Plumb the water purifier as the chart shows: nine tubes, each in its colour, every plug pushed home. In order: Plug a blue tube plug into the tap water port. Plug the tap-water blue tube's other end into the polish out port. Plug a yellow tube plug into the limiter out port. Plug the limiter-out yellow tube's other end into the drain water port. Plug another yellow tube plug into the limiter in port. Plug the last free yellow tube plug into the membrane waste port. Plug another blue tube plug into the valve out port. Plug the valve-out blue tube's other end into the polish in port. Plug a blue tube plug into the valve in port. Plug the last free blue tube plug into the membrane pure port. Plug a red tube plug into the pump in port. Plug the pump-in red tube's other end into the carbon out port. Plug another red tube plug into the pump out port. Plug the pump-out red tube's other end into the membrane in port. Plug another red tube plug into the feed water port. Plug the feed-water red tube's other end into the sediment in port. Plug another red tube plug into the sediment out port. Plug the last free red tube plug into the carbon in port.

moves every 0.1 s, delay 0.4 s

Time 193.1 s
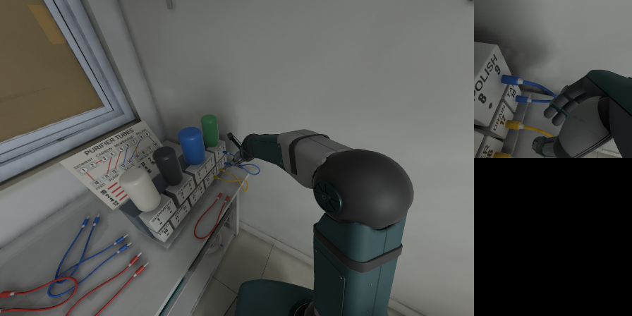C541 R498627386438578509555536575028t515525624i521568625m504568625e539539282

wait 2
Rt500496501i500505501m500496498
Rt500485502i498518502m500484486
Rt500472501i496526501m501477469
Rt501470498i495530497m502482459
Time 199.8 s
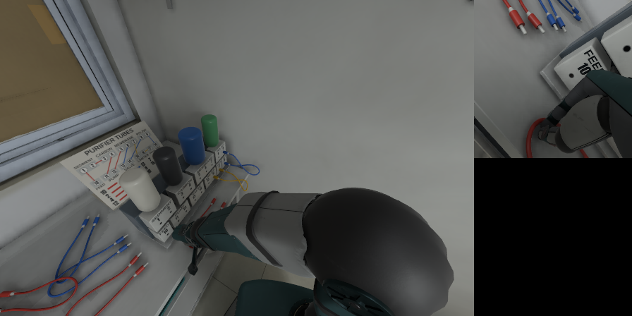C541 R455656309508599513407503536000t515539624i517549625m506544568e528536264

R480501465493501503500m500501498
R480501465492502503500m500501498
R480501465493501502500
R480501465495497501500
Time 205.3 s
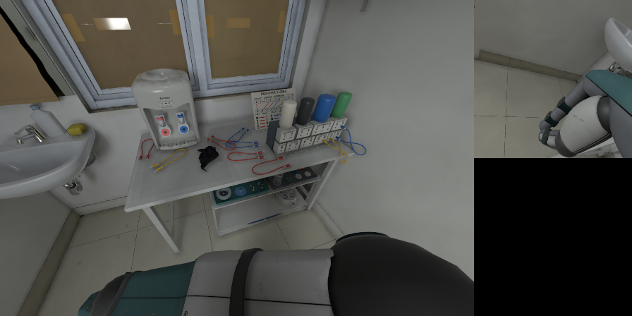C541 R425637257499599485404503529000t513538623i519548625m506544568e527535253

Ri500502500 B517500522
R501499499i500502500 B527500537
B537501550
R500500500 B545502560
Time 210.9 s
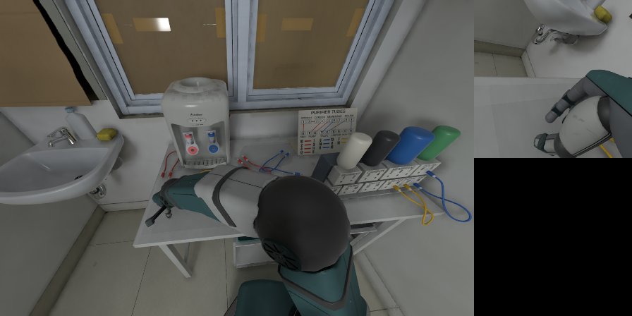C541 R432641334495600493428501569011t515529625i515565626m506544574e518542274

R506502536502504500500i500501500
R503501520
R502500507
hold
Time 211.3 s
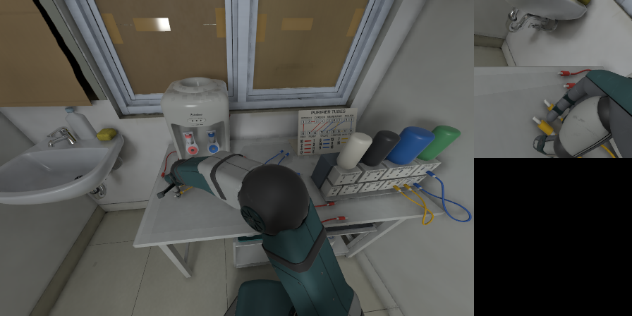C542 R435642358496600495435501576014t515527625i515568626m506544575e514549286

R501500501500500500500
hold
R500500500
R500501499
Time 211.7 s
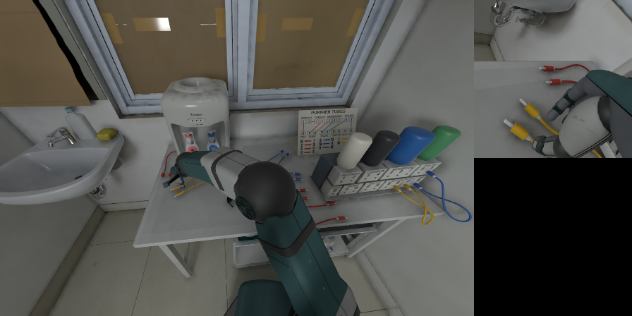C541 R436643368496600497438500578015t515526624i515568626m506544574e513552290

R497506498
R494512497500499500500
R492518496500498500500
R492521495
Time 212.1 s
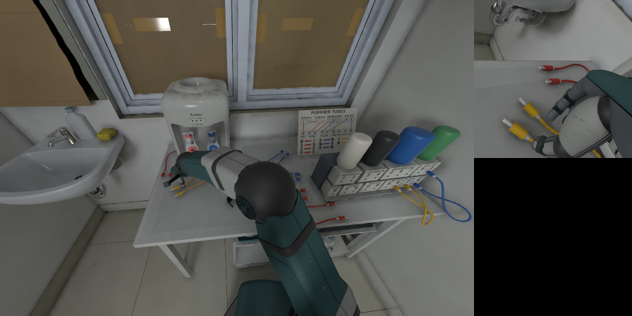C541 R436643368496600497438500578015t515526624i515568626m506544574e513552291

R494521496500499500500
R497518498
R499514499
R499510499
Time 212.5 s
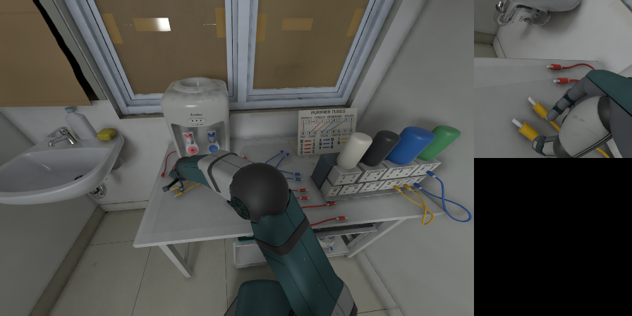C541 R433649367496600497437500577015t515526624i515568626m506544574e510554292

R500505500
hold
R500503499
Rt500505500i500495500
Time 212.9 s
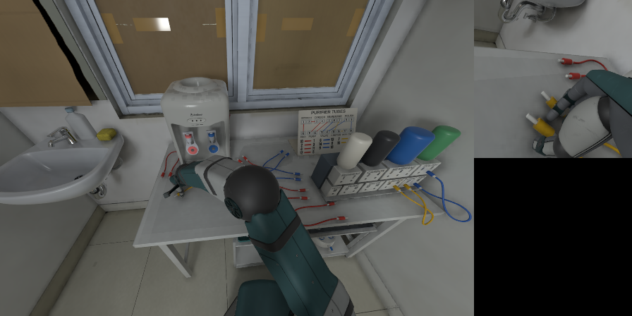C541 R432656366496600496436500577015t515526624i515568626m506544574e508557294

hold
Rt500505500i501494500
Rt500504500i501493500
Rt500504500i501492500
Rt500504500i501492499
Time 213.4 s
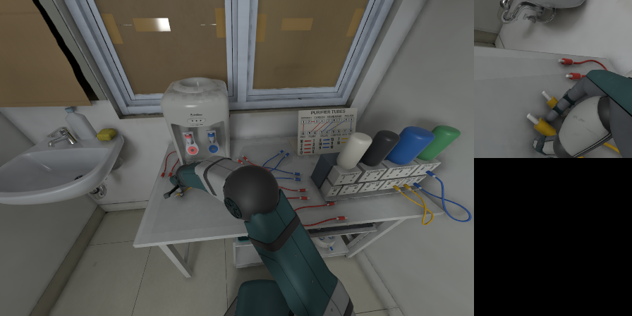C541 R432656366495600497436499577012t515528624i515567626m506544574e507557294

R501504499t499504500i501491499
Rt500505498i501491497
Rt501517494i503480493m500500497
Rt503527488i506471486
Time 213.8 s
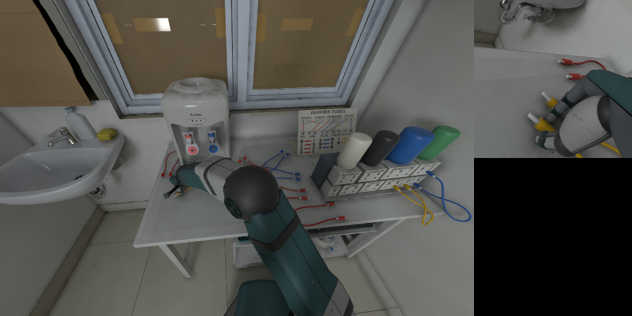C541 R432656366495600497436499577005t516533625i515562627m506544574e507557294

Rt504531486i506469484m500500497
Ri506469484m500500497
Rm500500497
Rm500500497
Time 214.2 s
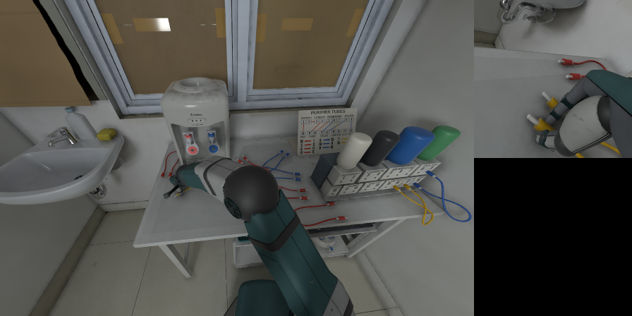C541 R432656366495600497436499577002t515534624i516558626m506544573e507557294

Rm500500497
R501502498
R501494494500499499500m500500497
R501485487500497499500
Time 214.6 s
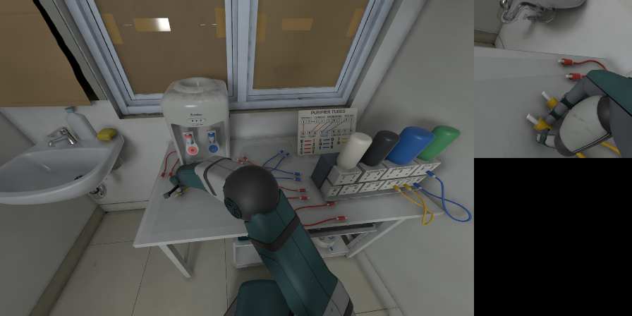C541 R432656366495600497436499577001t515535624i516558626m506544569e507557294

R500478474501493497500m500500497
R500478462501488494500
R501483455501484492500
R502489453502482491500m500501499
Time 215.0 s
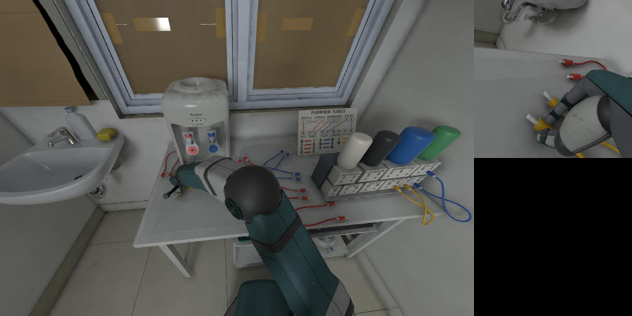C542 R432654364496600497435500576001t515535624i516558626m507544566e508556293

R504493451502481490500
R506494450501481490500
R509496451502481490500
R511498452502480491500
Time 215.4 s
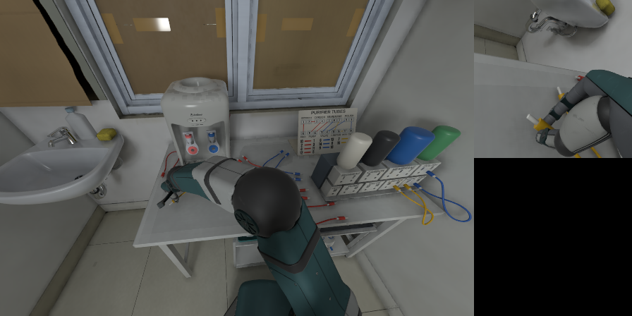C541 R433646348505600500422504563001t515535624i516558626m507544564e512549284

R512499451502479491500
R514500451502479491500
R515500451502478491500
R516500452502478491500
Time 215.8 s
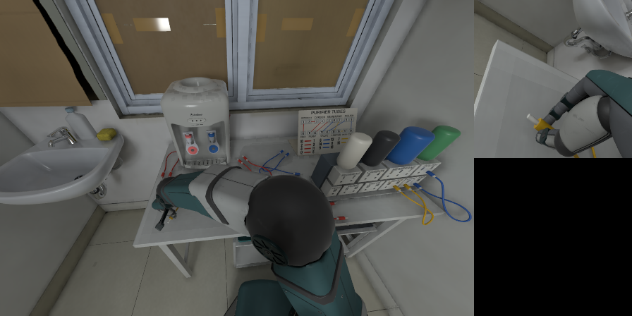C541 R436645331517598505410513542002t515535624i516558626m507545563e516543275

R520501455502477490500
R525501460502476489500t505530486
R532500468502476488500
R538500477501477487500
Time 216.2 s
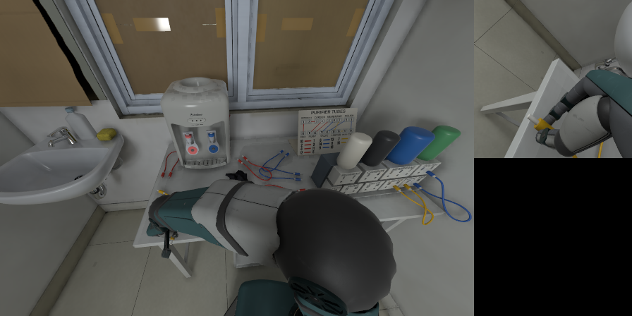C541 R443644309527595518404525509002t515535624i516558626m507545563e522538266

R543501488501480487500
R546501497500482487500
R547501504499485487500
R547502509498487488500
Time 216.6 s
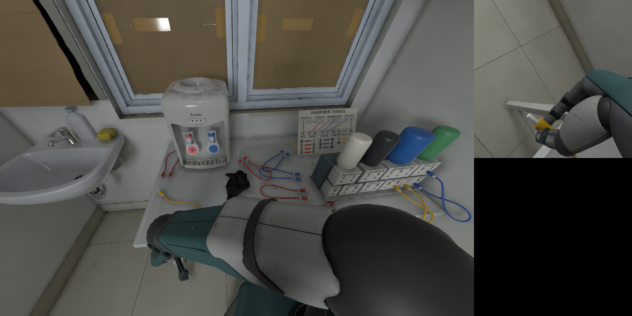C541 R456644294532589532411540478002t516535624i516558626m507545563e529535259

R546504513497490489500
R545505516496493491500
R542509522496497492500
R538513526496501494500
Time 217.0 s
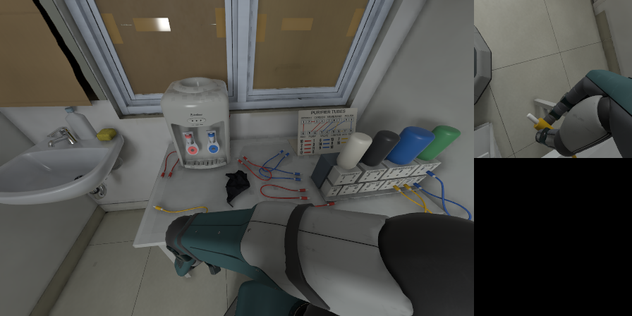C541 R475645294538583541428554457002t516535624i516558626m507545563e537533256

R531516528497504497500
R524517526499505499500
R512516519502503502500
R502513511503501503500
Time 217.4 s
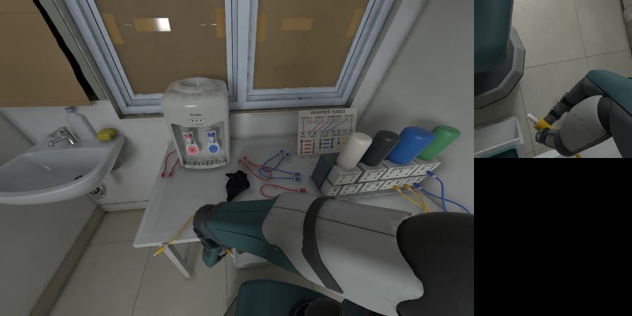C541 R494648301545580540439560448002t516535624i516558626m507545563e541533256

R499507504503501502500
hold
hold
hold
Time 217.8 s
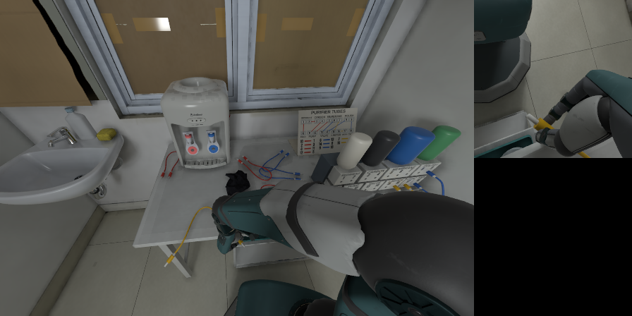C542 R502655310547580538437560451002t516535624i516558626m507545563e538534261

hold
hold
R500499501500500500500
R497494505
R493488510
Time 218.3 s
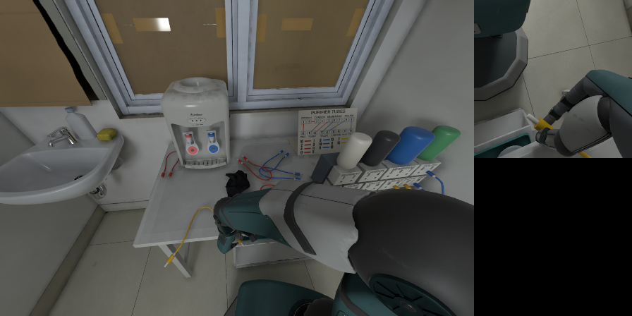C541 R502656311546580539435560453002t516535624i516558626m507545563e538534262

R489483517
R485481524
R482481529499500499500
R481482531499499499500
R480483533499498499500t506530486i506470485
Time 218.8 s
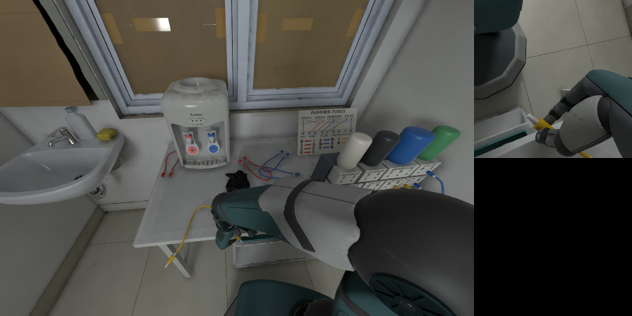C541 R501653313546580539435560453002t516535624i516558626m507545563e538534262

R479483535499498499500
R479483535499498499500
R479483535499497499500
R479483534499497499500
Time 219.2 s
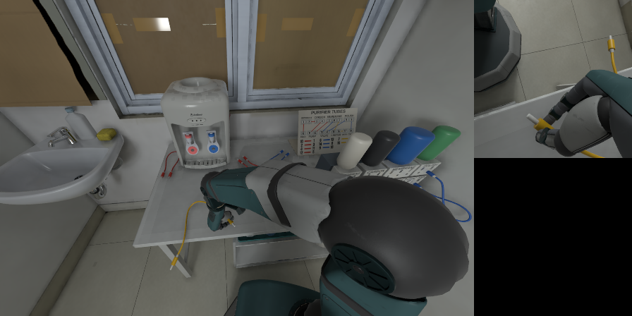C541 R492644327546580538437560451002t516535624i516558626m507545563e534535267

R479483534499498499500
R479483534499498499500
R479483535499497500500
R479483535499497500500
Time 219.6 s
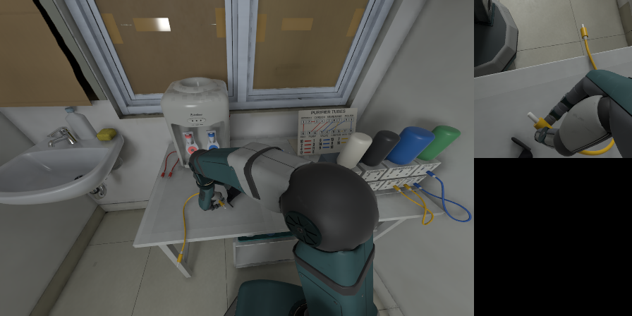C541 R483637342547580538440560448001t518535624i516558626m507545563e527540277

R480484533499497500500
R483487528499497500500
R487490521
R493494511500499500500t502530486
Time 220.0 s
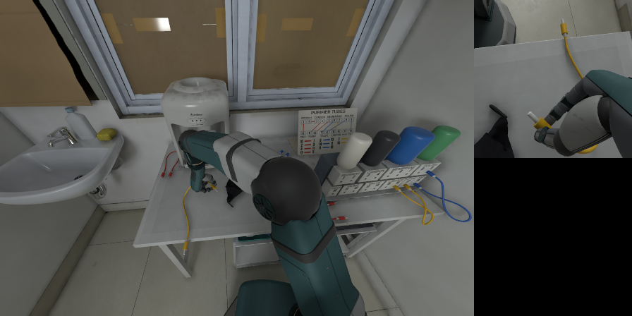C541 R474629357546580538443560444001t518535624i516558626m507545563e519547287

hold
hold
hold
hold
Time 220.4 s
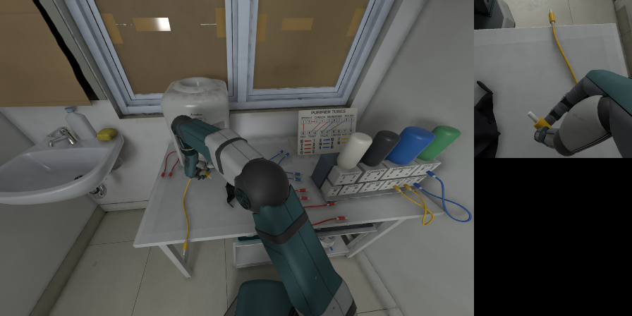C542 R467624367546580539445560442001t518535624i516558626m507545563e512556297

hold
hold
hold
hold
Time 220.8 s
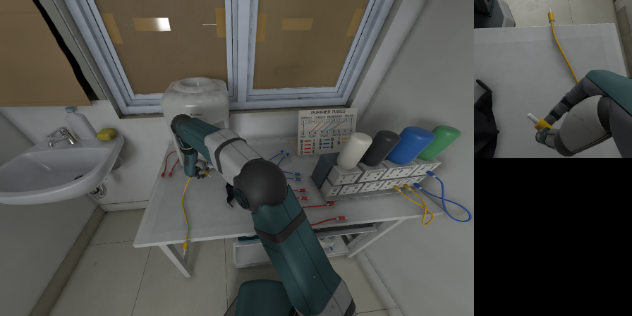C541 R467624368546580539445560441001t516535624i516558626m507545563e512557297

hold
hold
hold
hold
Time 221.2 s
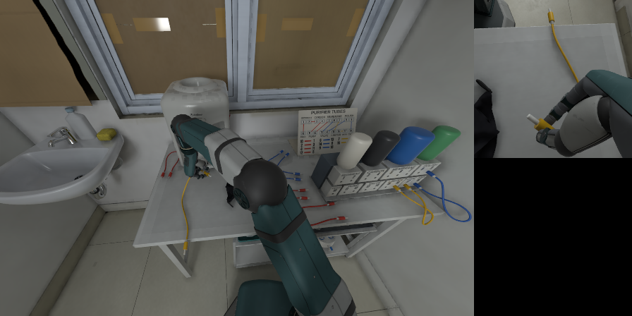C541 R467624368546580539445560441001t515535624i516558626m507545563e512557297

hold
R501500499
R505504493501501500500
R509508485501502501500
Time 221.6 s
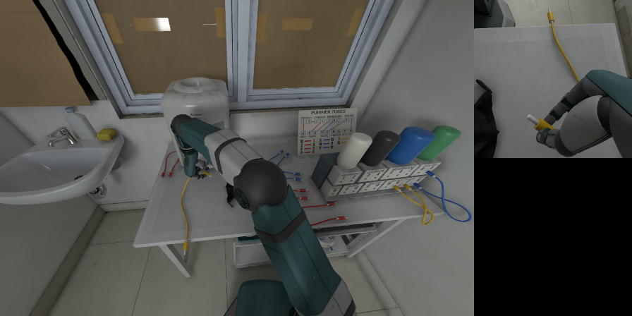C541 R467624368546580539445560441001t515536624i516558626m507545563e512557297

R514511477501502501500t506530486
R518514471501503501500
R520516468501503501500
R521516468501503501500
R521516469501503501500
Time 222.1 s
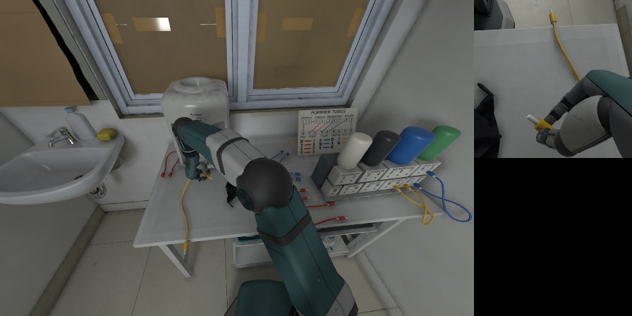C541 R469626365546580539444560443001t515536624i516558626m507545563e514554295

R520516468501503501500
R519516468501503501500
R520517468501503501500
R520517469501503501500
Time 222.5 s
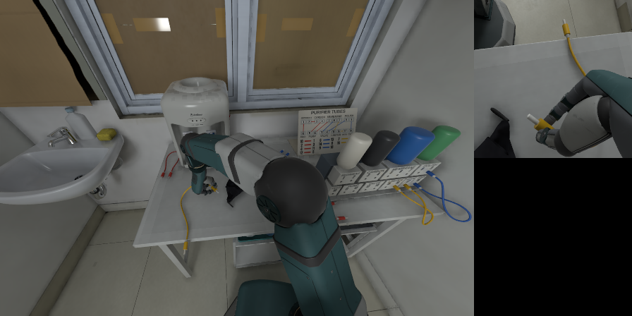C541 R476632353546580539441560446001t515535624i516558626m507545563e521545285

R520516468501503501500
R519516469
R519516470501502501500
R517516472
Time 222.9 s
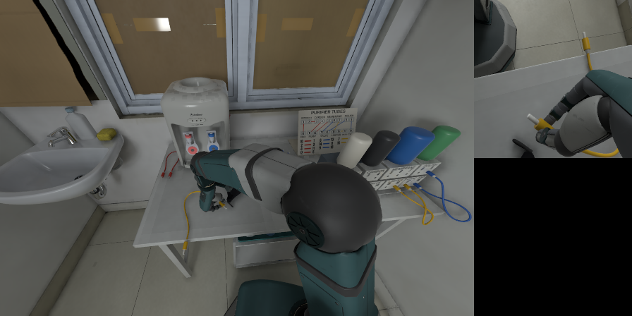C541 R486640338546580538438560450001t516535624i516558626m507545563e528539275

R514515473
R510515477500499500500
R508514480500497500500
R506511484
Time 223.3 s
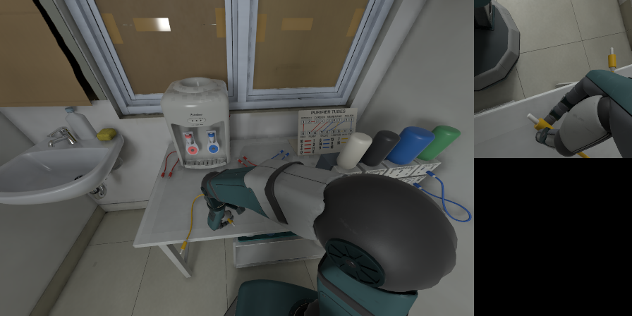C541 R494647324546580538435560453001t516535624i516558626m507545563e534535267

R504508488500498500500
R502504493
hold
hold
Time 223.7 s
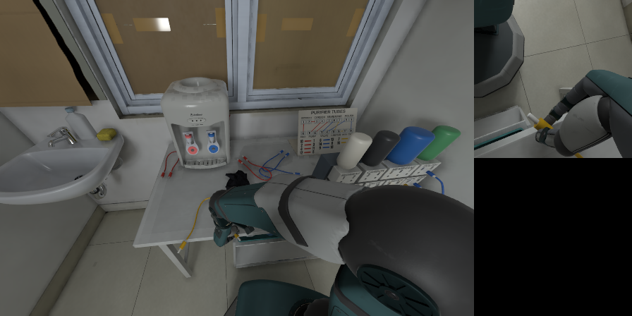C541 R499654314545580539435560453001t516535624i516558626m507545563e537534263

hold
hold
hold
Rt502516494i503484494
